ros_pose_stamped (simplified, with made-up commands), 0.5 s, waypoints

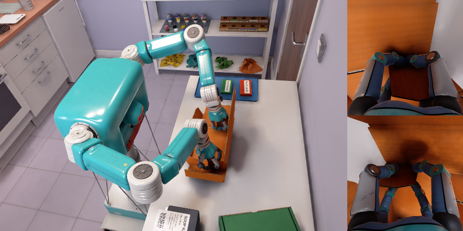R 494 -123 42, 28 -1 -96, -68 71 -20, 35, tips 0 -24 123, 26 0 123, 0 24 124, -26 0 123. L 508 108 8, 28 -2 -96, 71 67 20, 3, tips 0 10 117, 8 0 115, 0 -7 115, -7 0 117. Base. Camera 592 -751 973, -25 66 -71, 96 24 -11
right_pose: {position: {x: 0.4941, y: -0.1226, z: 0.0422}, orientation: {x: -0.377, y: 0.916, z: -0.057, w: 0.129}}
right_gripper: {position: 0.0348}
right_thumb: {thumb_x: 0.0000, thumb_y: -0.0239, thumb_z: 0.1235}
right_index: {index_x: 0.0257, index_y: 0.0000, index_z: 0.1233}
right_middle: {middle_x: 0.0000, middle_y: 0.0243, middle_z: 0.1235}
right_ring: {ring_x: -0.0255, ring_y: 0.0000, ring_z: 0.1233}
left_pose: {position: {x: 0.5076, y: 0.1077, z: 0.0081}, orientation: {x: 0.400, y: 0.905, z: 0.049, w: 0.132}}
left_gripper: {position: 0.0030}
left_thumb: {thumb_x: 0.0000, thumb_y: 0.0095, thumb_z: 0.1172}
left_index: {index_x: 0.0076, index_y: 0.0000, index_z: 0.1151}
left_middle: {middle_x: 0.0000, middle_y: -0.0069, middle_z: 0.1152}
left_ring: {ring_x: -0.0074, ring_y: 0.0000, ring_z: 0.1166}
base: {forward: 0.0000, left: 0.0000, turn_left: 0.000}

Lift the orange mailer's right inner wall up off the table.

right_pose: {position: {x: 0.5019, y: -0.1228, z: 0.0191}, orientation: {x: -0.377, y: 0.916, z: -0.057, w: 0.128}}
right_gripper: {position: 0.0172}
right_thumb: {thumb_x: 0.0000, thumb_y: -0.0145, thumb_z: 0.1235}
right_index: {index_x: 0.0167, index_y: 0.0000, index_z: 0.1233}
right_middle: {middle_x: 0.0000, middle_y: 0.0141, middle_z: 0.1236}
right_ring: {ring_x: -0.0153, ring_y: 0.0000, ring_z: 0.1234}
left_pose: {position: {x: 0.5061, y: 0.1092, z: -0.0073}, orientation: {x: 0.401, y: 0.906, z: 0.048, w: 0.126}}
left_gripper: {position: 0.0000}
left_thumb: {thumb_x: 0.0000, thumb_y: 0.0013, thumb_z: 0.1125}
left_index: {index_x: -0.0068, index_y: 0.0000, index_z: 0.1079}
left_middle: {middle_x: 0.0000, middle_y: 0.0058, middle_z: 0.1080}
left_ring: {ring_x: 0.0063, ring_y: 0.0000, ring_z: 0.1068}
base: {forward: -0.0002, left: 0.0000, turn_left: 0.000}
